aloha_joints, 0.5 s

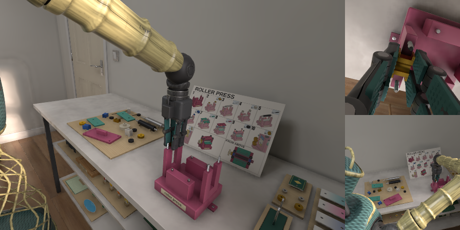R joints 125 42 38 91 -63 -65 0, 813 -359 157, 1 0 -100, 51 -86 0, 21. Torso joints 617. Base. Camera 634 -856 442, 30 89 -35, 95 -29 7
[2.187, 0.739, 0.658, 1.586, -1.095, -1.139, 0.003, 0.18, 0.617, 0.000, 0.000, 0.000]

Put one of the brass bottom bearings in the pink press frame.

[2.120, 0.738, 0.658, 1.585, -1.130, -1.081, 0.018, 0.07, 0.617, 0.000, 0.000, 0.000]
